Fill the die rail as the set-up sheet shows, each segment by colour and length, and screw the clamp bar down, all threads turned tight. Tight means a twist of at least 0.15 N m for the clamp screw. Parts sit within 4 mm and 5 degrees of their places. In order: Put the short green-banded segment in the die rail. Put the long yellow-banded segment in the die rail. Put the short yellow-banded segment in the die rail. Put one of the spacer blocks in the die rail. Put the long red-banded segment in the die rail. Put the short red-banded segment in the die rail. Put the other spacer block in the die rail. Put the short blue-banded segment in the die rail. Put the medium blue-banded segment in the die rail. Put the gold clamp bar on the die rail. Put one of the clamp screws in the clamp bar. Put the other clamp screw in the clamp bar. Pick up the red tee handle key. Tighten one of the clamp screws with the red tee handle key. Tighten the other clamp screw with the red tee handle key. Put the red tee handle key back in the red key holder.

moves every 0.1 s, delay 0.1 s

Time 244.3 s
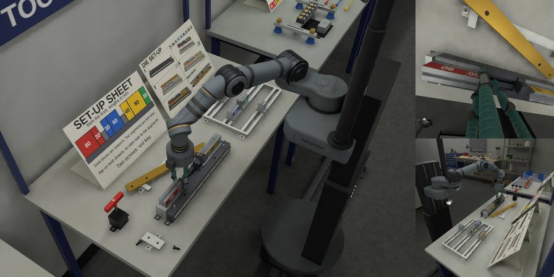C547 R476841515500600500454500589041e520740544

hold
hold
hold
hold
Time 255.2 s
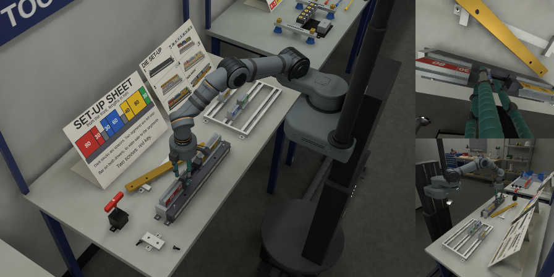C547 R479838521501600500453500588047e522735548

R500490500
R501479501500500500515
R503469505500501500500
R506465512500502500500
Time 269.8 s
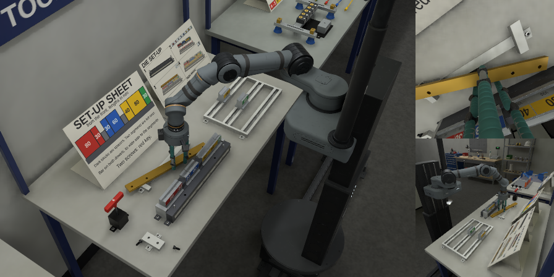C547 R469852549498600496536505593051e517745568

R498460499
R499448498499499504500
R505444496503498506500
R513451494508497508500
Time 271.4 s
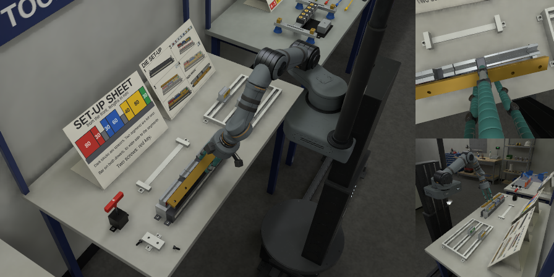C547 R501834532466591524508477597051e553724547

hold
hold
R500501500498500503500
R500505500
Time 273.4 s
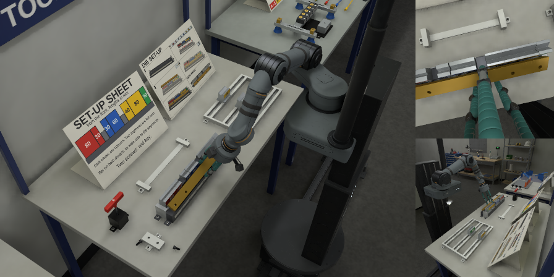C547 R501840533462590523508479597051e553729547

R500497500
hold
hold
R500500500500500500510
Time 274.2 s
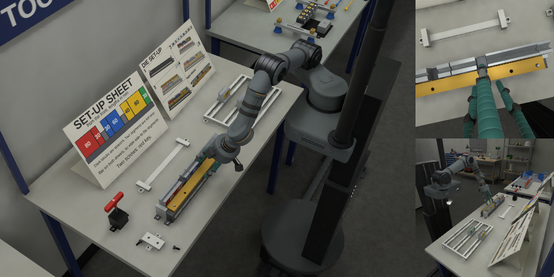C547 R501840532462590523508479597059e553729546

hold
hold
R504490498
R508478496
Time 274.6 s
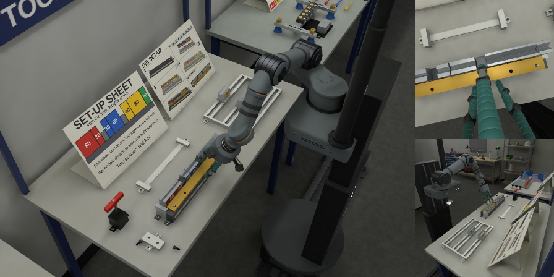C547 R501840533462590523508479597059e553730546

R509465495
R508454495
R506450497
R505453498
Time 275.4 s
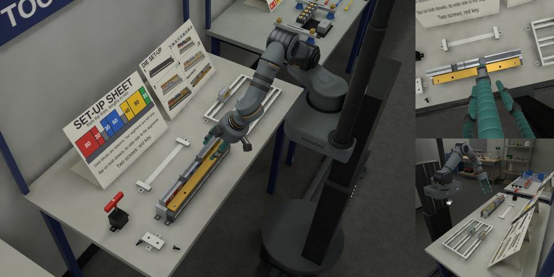C547 R506809530462590522508479598059e561708553

R500500500500500500500
R500500500
hold
hold
hold
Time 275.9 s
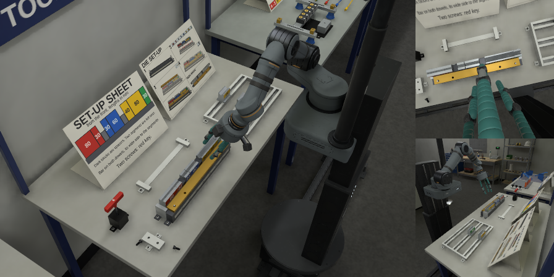C547 R506809530462590522508479597059e561708553

B500503500
B500511500
B500523500
B500536500
B500547500
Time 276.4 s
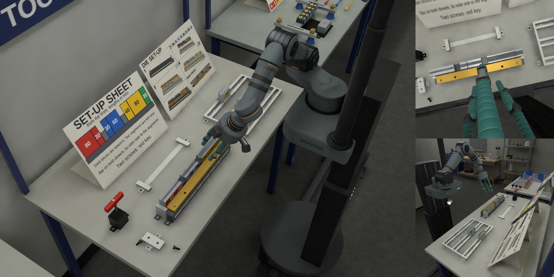C547 R504809526462590522508480598059e559708549

B500554500
B500559500
B500562500
B500563500
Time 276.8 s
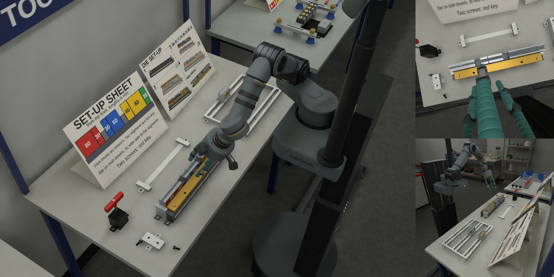C547 R491809506462590522508479598059e546708529

B500561500
B500557500
B500550500
B500541500
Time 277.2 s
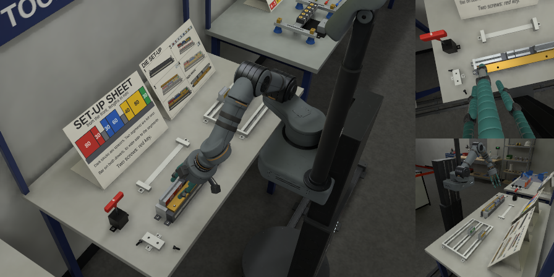C547 R476809483462590522508479597059e532708506

B500531500
B500519500
B500507500
hold
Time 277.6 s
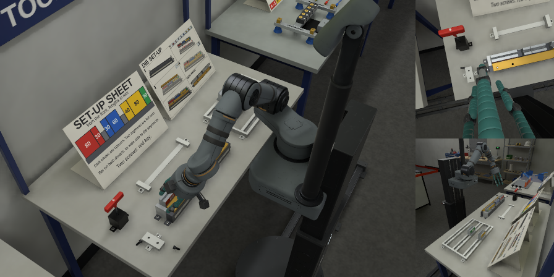C547 R468809470462590523508479597059e524708493

hold
hold
hold
hold
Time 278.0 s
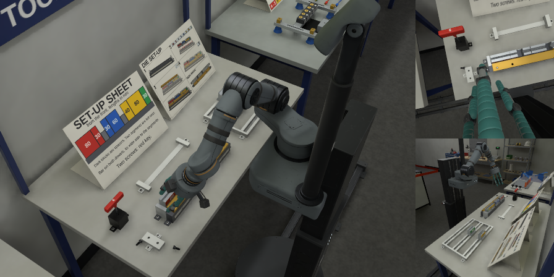C547 R469809471462590522508479598059e524708494

hold
hold
B500496500
B500484500
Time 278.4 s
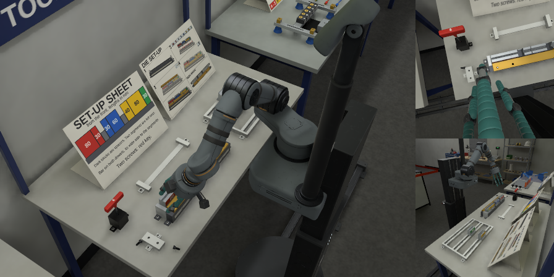C547 R469809471462590522508479597059e524708494

B500468500
B500455500
B500450499
B500453499
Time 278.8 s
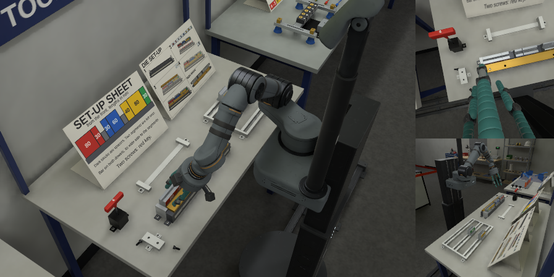C547 R475809481462590523508479597059e530708504

B500463500
B500478500
hold
hold
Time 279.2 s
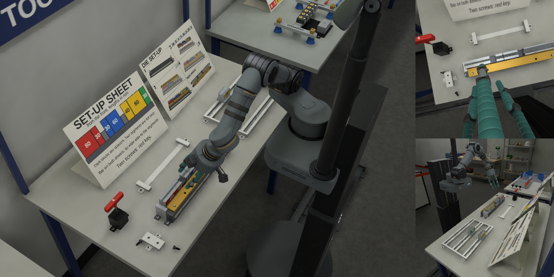C547 R484809496462590522508480598059e540708518

hold
hold
hold
hold
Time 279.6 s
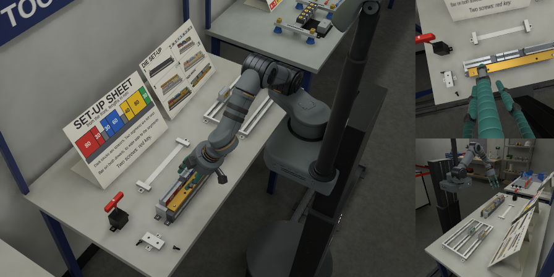C547 R484809495462590522508479597059e539708518

hold
hold
hold
hold
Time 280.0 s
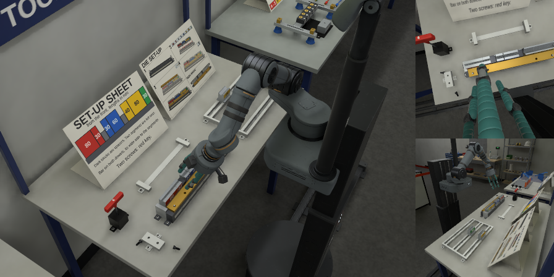C547 R484809495462590522508479597059e539708518

R497503492499499498481
R494508482498497495500
R489513470497494491500
R486517461495493489500
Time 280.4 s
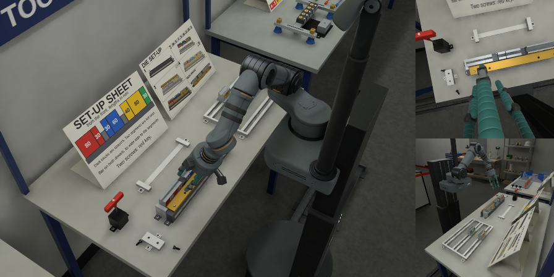C547 R483810492465591520505480598053e537709516

R484519454494492487500
R483521451494491486500
R482522449493491486500
R483524451493491487500
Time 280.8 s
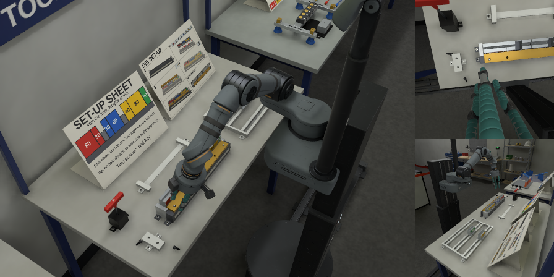C547 R476819473482598510491488599040e522718505

R486528461494492490500
R490533471495495493500
R494536483497497496500
R497536492498498498500
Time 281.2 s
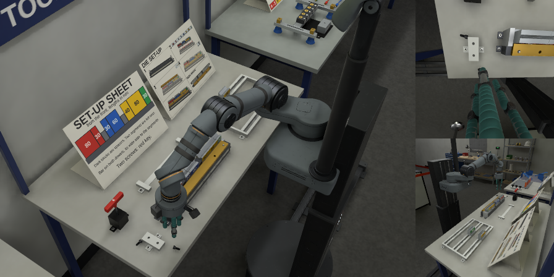C547 R470831455499600502479498598040e508732493

R499528498
R499518500
R500509501
hold
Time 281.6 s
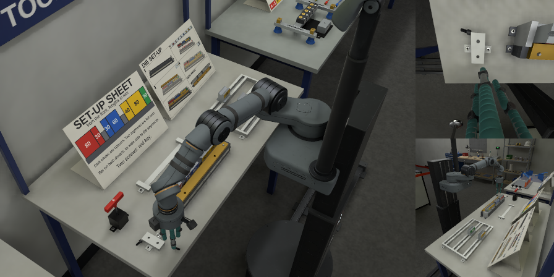C547 R469843453501600500477500597040e505741490

R500501500
hold
R500501500500500500485
R500507500
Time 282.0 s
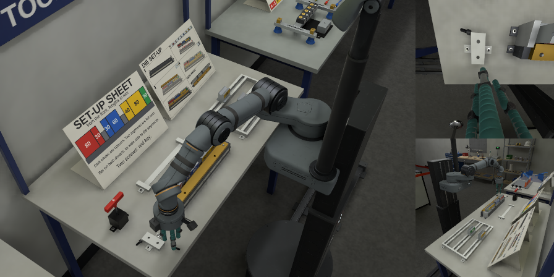C547 R469844453500600500477500597040e505742490

R499514500
R498516499500499501500
R499514499
R500512499
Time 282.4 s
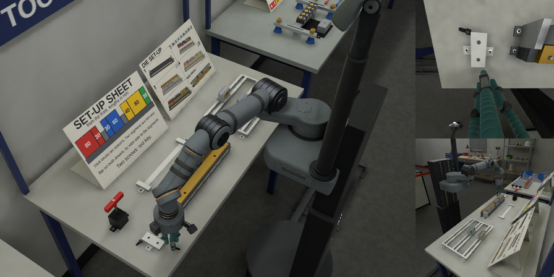C547 R468850453500600500476500597025e504745489

R500512500e501512502
R500510500e501511502
R500507501e499505499
R500503500e499501499
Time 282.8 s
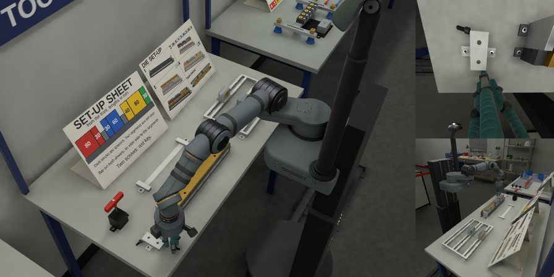C547 R469855453500600500476500597025e504750489

hold
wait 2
R500501500
R500503500
R500505500
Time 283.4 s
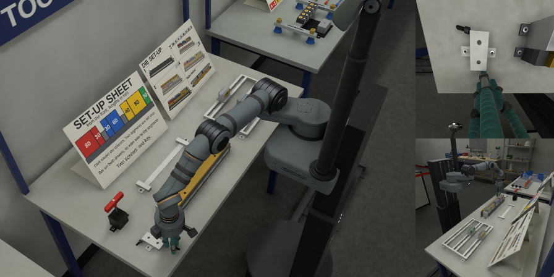C547 R469855453500600500476500597025e504750489

R500500500
hold
hold
R500500500
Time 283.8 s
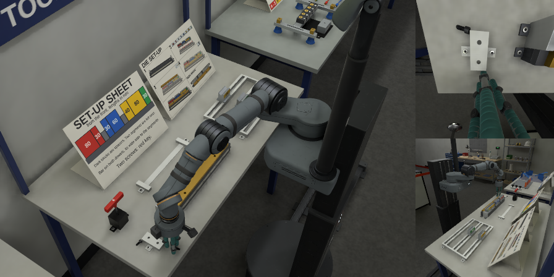C547 R469855453500600500476500597025e504750488

hold
hold
R500500500500500500483
hold
hold
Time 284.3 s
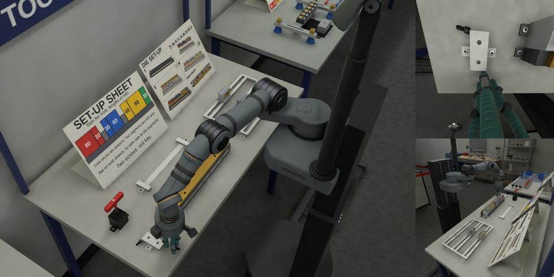C547 R469855453500600500476500597025e504750489

hold
hold
hold
hold
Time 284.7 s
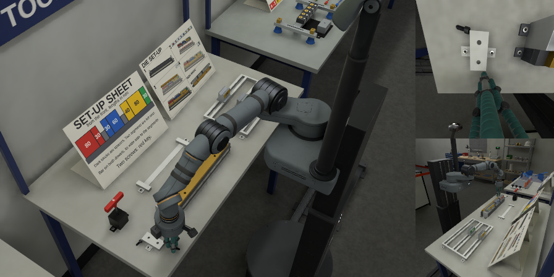C547 R469855453500600500476500597016e504750489

hold
hold
hold
R500490500
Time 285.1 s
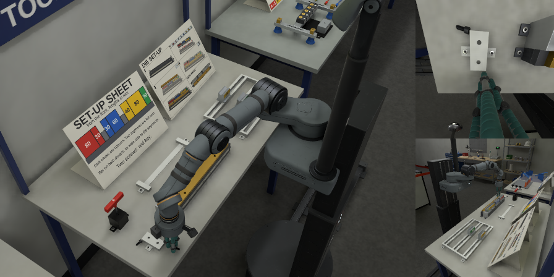C547 R469855453500600500476500597015e504750489

R500478500
R500465501
R502459506502502501500
R509463522507506506500
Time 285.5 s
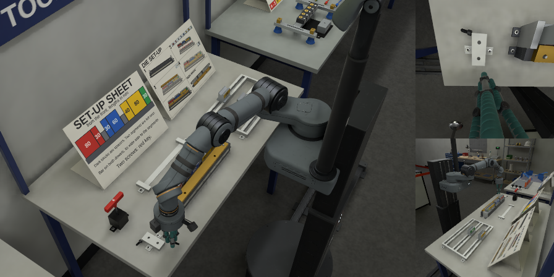C547 R468844453499600500476500597015e505743490

R516473540513511511500
R521483551517514515500
R522491556519515516500
R522494557520515516500e531497500
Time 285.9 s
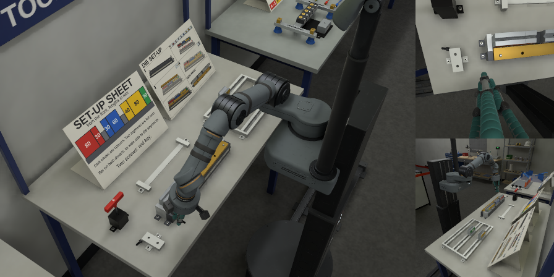C547 R476833471482596520495479598015e516730495

R523494557520516517500
R523493558520516517500
R523493557520516517500
R524494557520516517500
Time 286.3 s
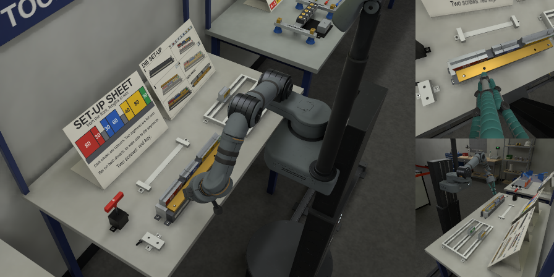C547 R486830496468580551525455586015e528729495

R524493557520516518500
R525492558520516518500
R525492558519516517500
R525492557519516517500
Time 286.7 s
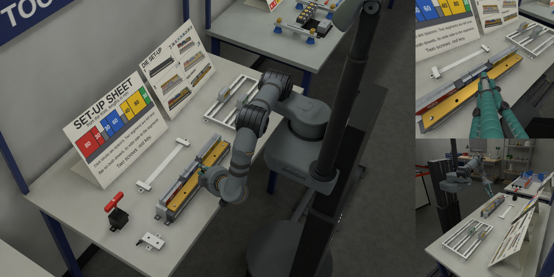C547 R497827521466552578556445562015e534736491

R525493556519516517500
R521500549516513514500
R515508539512510511500
R508512525506506506500
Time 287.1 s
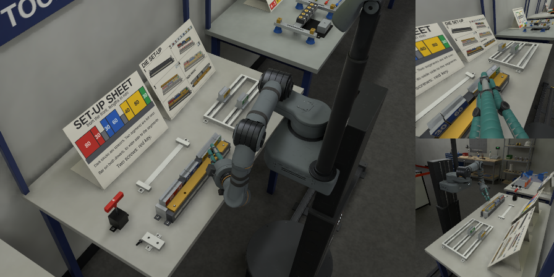C547 R507825543475523594579449533015e533750489

R502513512502502502500
R500509504e500508506
R500503501
hold
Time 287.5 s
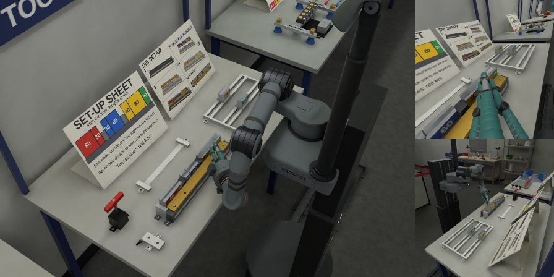C547 R508830548478518596582450528015e531759491

hold
R500505499497500499500
R501511498495501499500
R501511498495501499500
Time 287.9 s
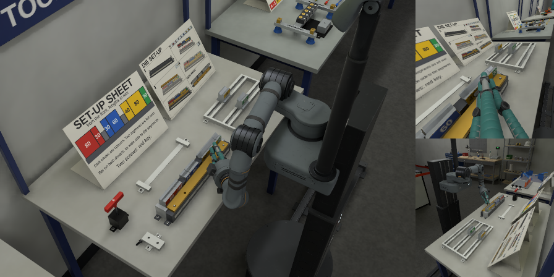C547 R508831548478521595582451530015e532759492

R500509499
R500505500
R500502500499500500500
hold
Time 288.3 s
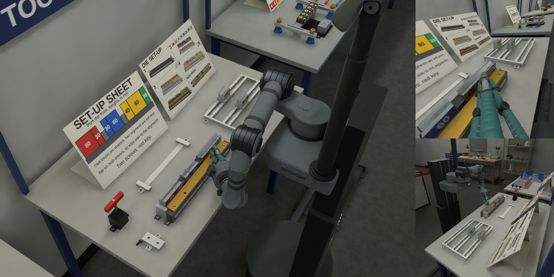C547 R508834548479524595582451531015e531760492

hold
R500501500
R500503500
R500504500
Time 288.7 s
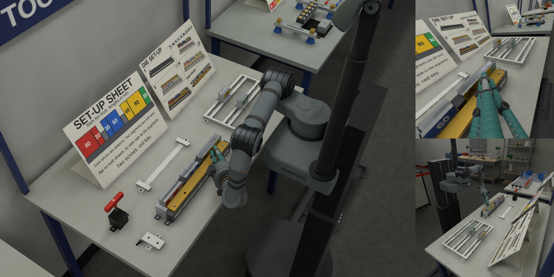C547 R508835548479525594582451531015e532760493

R500505500
R500505500
R500504500
R500504500
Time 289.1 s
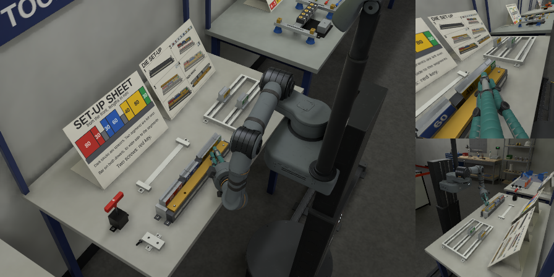C547 R508837548479525595582451531015e531762492

R500505500
R500504500
hold
R500500500
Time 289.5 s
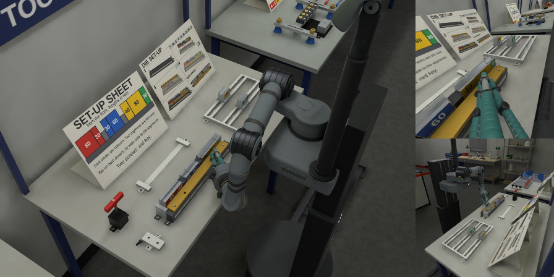C547 R508839548479525595582451531015e531763492

hold
hold
R500500500500500500510
R500500500500500500508
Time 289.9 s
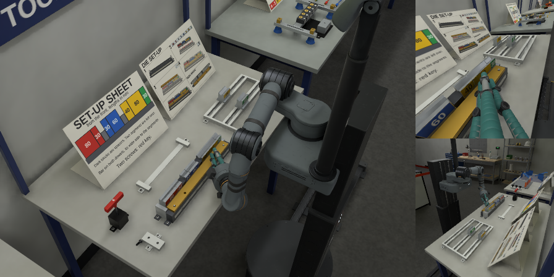C547 R508839548479525594582451531016e531763492

hold
hold
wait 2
R502497490
R504490480
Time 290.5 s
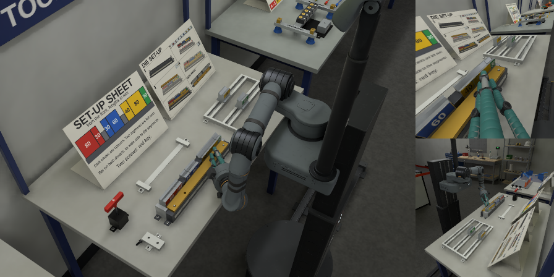C547 R508838548479525595582451531023e531763492

R505474477
R505458481
R504450486
R503451490
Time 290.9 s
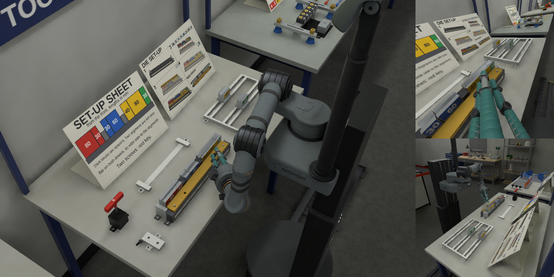C547 R510827539479526594582452532023e534753488

R502462494
R501475496
R500487498
hold
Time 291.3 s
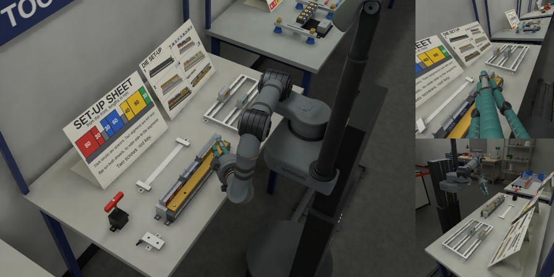C547 R511811536479526594581452532024e536738489

hold
hold
B500504500
B500516500
